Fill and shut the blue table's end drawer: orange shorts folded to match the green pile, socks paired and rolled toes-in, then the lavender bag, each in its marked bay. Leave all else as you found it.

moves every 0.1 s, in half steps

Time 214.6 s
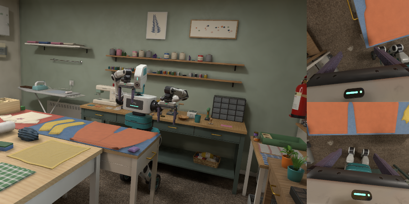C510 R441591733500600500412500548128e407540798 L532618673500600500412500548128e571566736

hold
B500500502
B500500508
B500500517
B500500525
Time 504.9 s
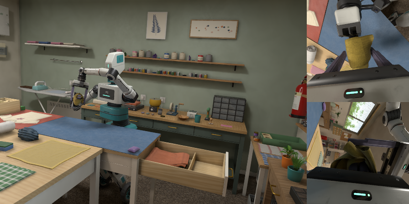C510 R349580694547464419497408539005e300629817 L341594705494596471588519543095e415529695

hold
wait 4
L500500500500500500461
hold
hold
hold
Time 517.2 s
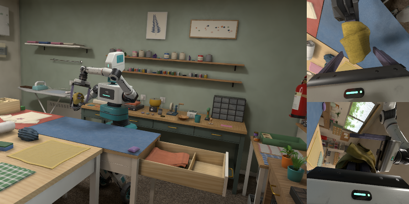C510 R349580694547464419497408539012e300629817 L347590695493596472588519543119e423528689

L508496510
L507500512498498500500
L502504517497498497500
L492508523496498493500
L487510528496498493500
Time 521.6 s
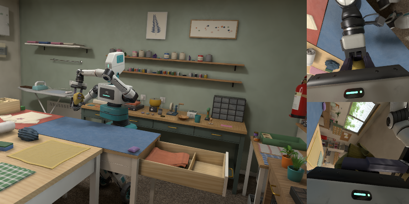C510 R349580694547464419497408539013e300629817 L336597714499594467588516544033e405531704

L506496491
L507494487
L510494486
L510492484
L511492482
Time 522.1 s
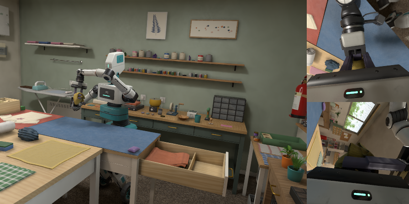C510 R350580694547464419497408540012e300629817 L337597713499595467588516544033e406531703

L511492482e513490497
L511492482e513490497
L511492482
L511492480
L511492480
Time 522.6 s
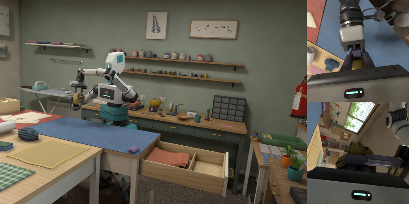C510 R350580693547464419497408540013e299629816 L339596710499595467588516544034e408529702

L511492482
R500500500 L500500502
L497502505
hold
hold
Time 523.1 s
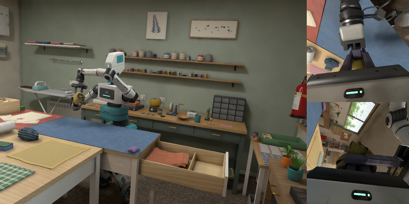C510 R350580694547464419497408539013e299629817 L339595710499594466588516544034e408530702

hold
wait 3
L500500500500500500510
L500500500500500500503
hold
hold
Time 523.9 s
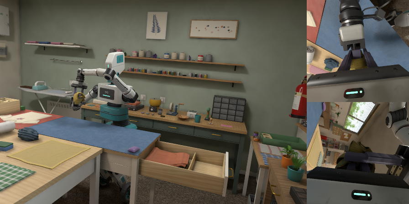C510 R350580693547464419497408539013e299629816 L339596710500594467588516544037e408530702

hold
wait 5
L500500498
L503498497
L504496493
L504496491498500500500
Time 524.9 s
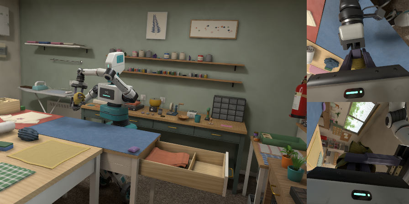C510 R350580693547464419497408539013e299629816 L339595709499594467588516544037e409529701

L505496489
L507494489
L507494489
L505496489
L505496489
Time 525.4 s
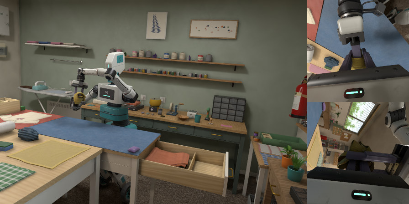C510 R350580693547464419497408539013e299629816 L341594707500594466588516544037e410529700

L507496489
L507496489
L504496491
L501496494
L501498496
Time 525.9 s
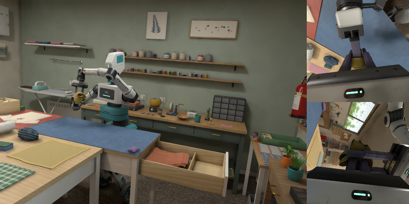C510 R350580693547464419497408539013e299629816 L342593704500594466588516544037e412529698

hold
hold
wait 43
L503498497
L504496493
L504496491
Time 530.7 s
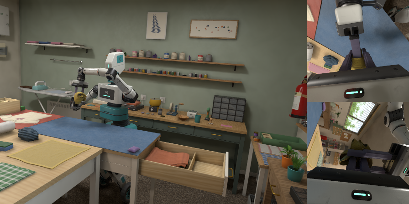C510 R350580693547464419497408539013e299629816 L343593703500594466588516544037e412529698

L507496489
L507496489502500500500
L504496493
L503498497
hold
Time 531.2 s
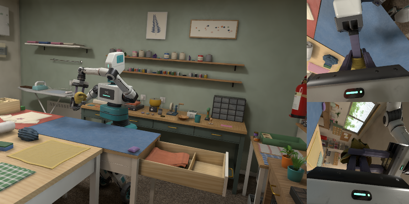C510 R350580693547464419497408539013e299629816 L344592701499594467588516545037e414529696

hold
hold
R500500502500500500494
R500500502500500500494
R500500500500500500494
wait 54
L500500500500500500540
L500500500500500500540
L500500500500500500540
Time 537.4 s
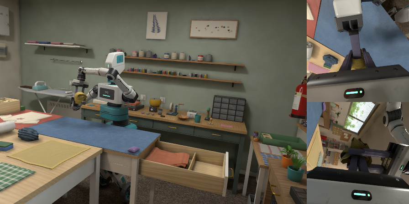C510 R350580693547464419497408539006e299629816 L344592701499594467588516545037e414529696

L498500500500500500540
L500500500500500500540
L500500500500500500540
L500500500500500500536
hold
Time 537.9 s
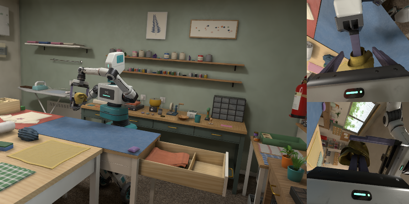C510 R350580693547464419497408539005e299629816 L344592701499594467588516545118e414529696

hold
hold
hold
hold
hold
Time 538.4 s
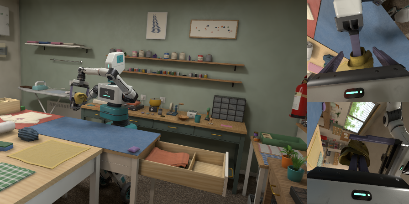C510 R350580693547464419497408539005e299629816 L344592701500594467588516545118e414529696

hold
L502500500e505492503
L508498500e510492502
L513496497
R500500500 L516498494
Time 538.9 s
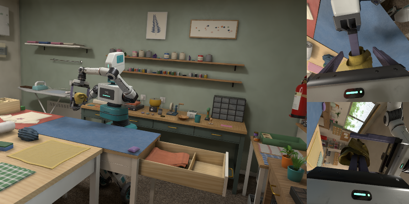C510 R350580693547464419497408539005e299629816 L345592701499594467588516545118e416528696

L519498490
L523494483
L522494479
L519494474
L518494471498500500500
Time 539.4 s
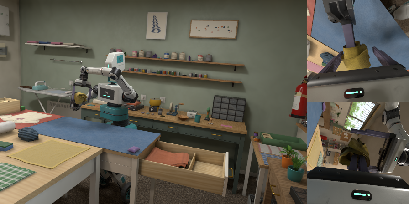C510 R350580693547464419497408539005e299629816 L351590697499594467588516544118e422527691

L514492470
L511492472500500500500
L508494475e514496493
L505494481
L501494488
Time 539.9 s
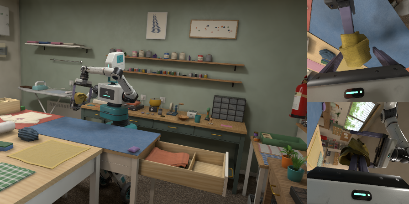C510 R350580693547464419497408539005e299629816 L354588689499594466588517544118e426527689

L500496492
L499498496
hold
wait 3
L500500500500500500493
L498500500500500500480
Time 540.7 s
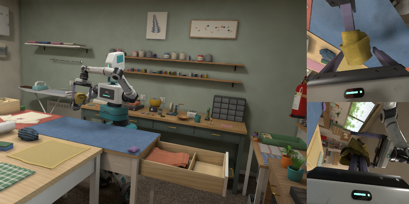C510 R350580693547464419497408539005e299629816 L354588688499594466588517544118e426527688

L499502498
L499504498500500500464
L499504498
L497502495500500500483
L497502495
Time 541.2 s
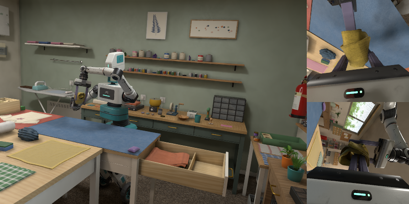C510 R350580693547464419497408539005e299629816 L353588687499594466588517544064e426527688

L499504498500500500490
L499504498500500500490
L499502498500500500490
L499502498
hold
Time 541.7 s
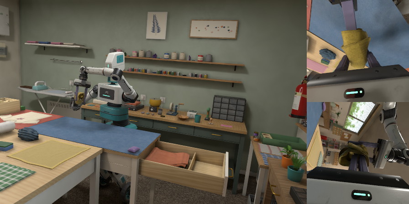C510 R350580693547464419497408539005e299629816 L353589686499594466588517544052e425528688

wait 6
L500500500500500500495
hold
hold
hold
hold
L500500500500500500495
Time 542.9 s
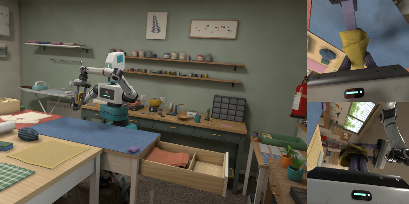C510 R350580693547464419497408539006e299629816 L353589686499594466588517544041e425528688

hold
L500502500500500500495
hold
L500500502500500500495
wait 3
L500500500500502500495
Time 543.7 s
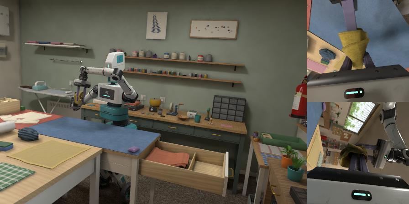C510 R350580694547464419497408539006e299629817 L353589686499594467588516545035e425528688

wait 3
L500502502500500500495
hold
L500500500498500500505
hold
L498500501500500500505
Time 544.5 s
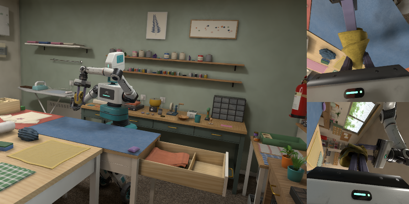C510 R350580694547464419497408539006e299629817 L353589686499594466588517544032e425528688

hold
L500502502500500500505
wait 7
R500498498500500500507
hold
hold
hold
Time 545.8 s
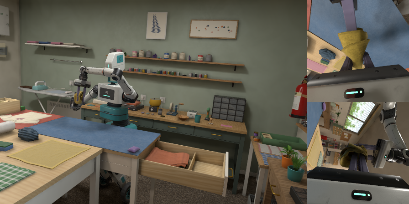C510 R350580694547464419498408539012e299629817 L353589686500594467588516545030e425528688

hold
L500502502500502500505
hold
R502498499
L500502502498500500505
hold
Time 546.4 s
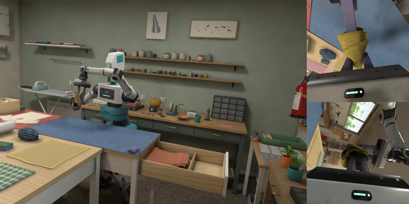C510 R350580694547464419498408539012e299629817 L353589686499594466588517544028e425528688

L498500501500500500505
hold
L500502502500500500505
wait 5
L500500498
L501500496
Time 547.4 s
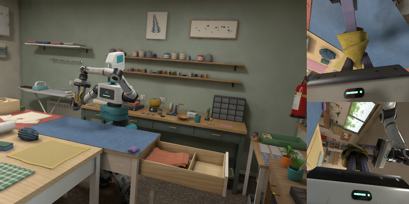C510 R350580694547464419498408539012e299629817 L353589686499594467588517545027e426528687

L503498495500502500505
L504496491
L505496487498500500505
L507496487499500498505
L507494487500500498505
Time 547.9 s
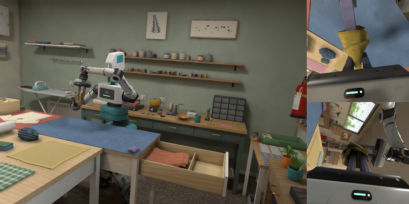C510 R350580693547464419497408539013e299628816 L354588684500594466589516544022e427528687

L507494487500500500505
L507496487500500500505
L507494489500500500505
L504496493500500500505
L503498495500500500505
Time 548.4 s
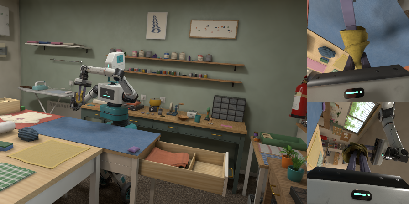C510 R350580693547464419497408539013e299629816 L356587681500594467589516544018e429528685

hold
L500500498500500500505
hold
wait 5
L503498497
L506496493
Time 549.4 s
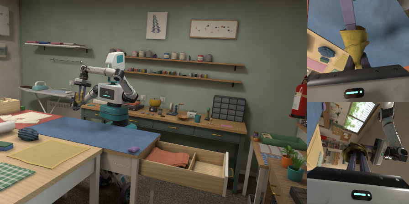C510 R350580693547464419497408539013e299629816 L356587680500594467589516544018e429529685

L511494488e512494501
L512492485
L513490483
L512490478500498500500
L508488477
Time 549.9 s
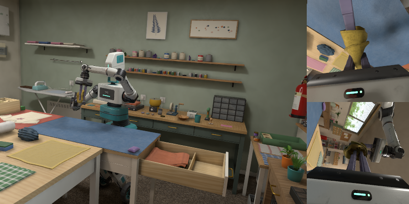C510 R350580693547464419497408539013e299629816 L360584675500594467588516544018e433528684

L506488477
L502490476
L500490475
L500490477
L497492481
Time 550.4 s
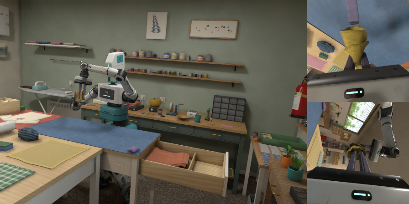C510 R350580693547464419497408539013e299629816 L360582669500594467588516545018e434529683

L496494484
L497496489
hold
L499498498
hold
